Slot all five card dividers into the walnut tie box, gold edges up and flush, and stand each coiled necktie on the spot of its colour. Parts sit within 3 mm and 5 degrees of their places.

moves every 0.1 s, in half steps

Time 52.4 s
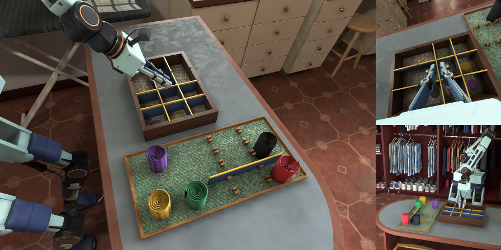C553 R486614382560577523535500406014e392494387

R534448444500502500500e520458445
R546474426e544482454
R554492415e559502463
R555498413
R550500414
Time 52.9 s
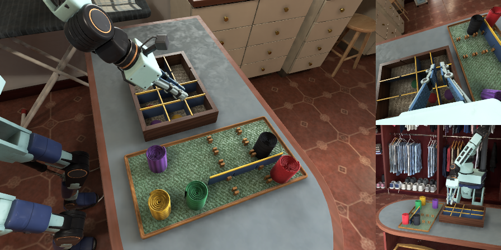C553 R499609360560577522534500406014e404490375

R550502414
R552502415e561524470
R552502415500502498500e559528471
R553502413e558528465
R553502413e556528458
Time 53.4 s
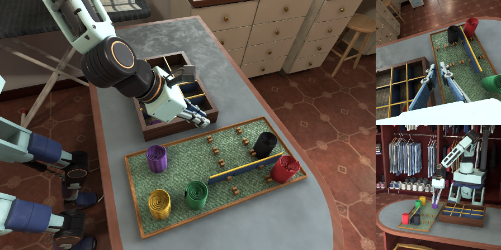C553 R514610337561576522534500406014e421496365

R550502414e552528458
R550500414e552532456
R551502419e549534453
R551506423e547536452
R543510439e536534463
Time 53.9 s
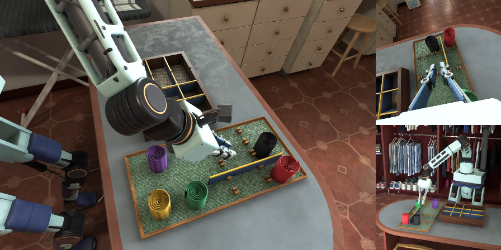C553 R528611314560577522534500406014e435505352

R536512456e528530471
R523510478
R510506492
R504504501
hold
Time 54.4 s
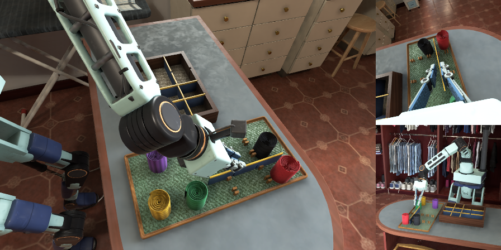C553 R532613310561576522534500406014e440510348

hold
R500500500
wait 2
R515504505
R532510511
R540522514
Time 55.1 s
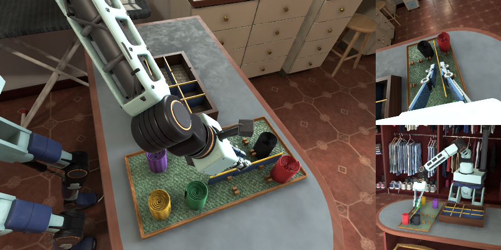C553 R537614312561576522534500406014e441512348

R536532514
R525536509500500498500e516536501
R511538504
R502536500
R500530498
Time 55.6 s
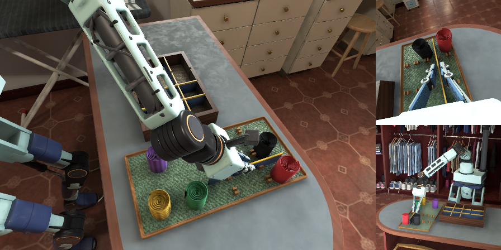C553 R541624313561576522534500406014e445521347

R500516500
R500504500
hold
hold
R500500500500500500486
hold
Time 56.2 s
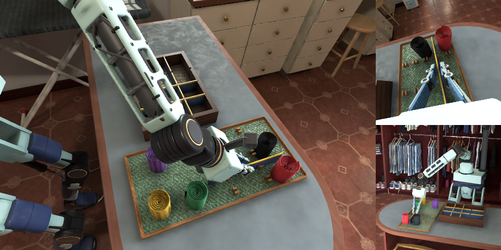C553 R541626313561576522534500406013e446522346

hold
hold
hold
hold
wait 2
R500476500
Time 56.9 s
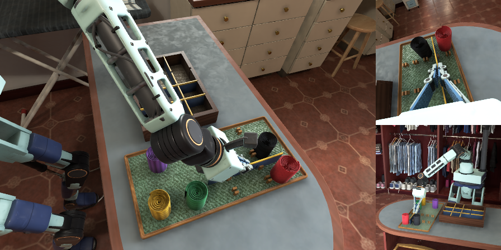C553 R541626313561576522534500406002e446522347

R500446500e486470509
R500416500
R497404505
R478414528
R460438557e448440544
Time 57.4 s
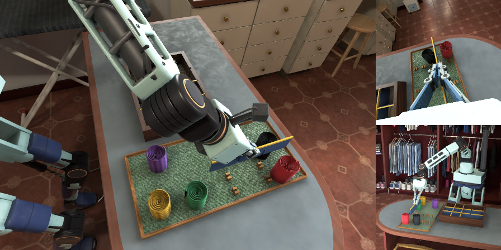C553 R539605316561576522534500406002e438508350

R447470579e444450556
R439492588e442456555
R434502591e440460551
R436502591e439464547
R436504591e438466542
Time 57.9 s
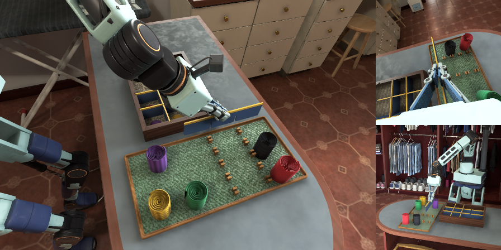C553 R523601339562575522534500406002e421496364

R436502591e435468538
R437502589e436472534
R434502591e434474531
R437502589e435476529
R437502589e433480527
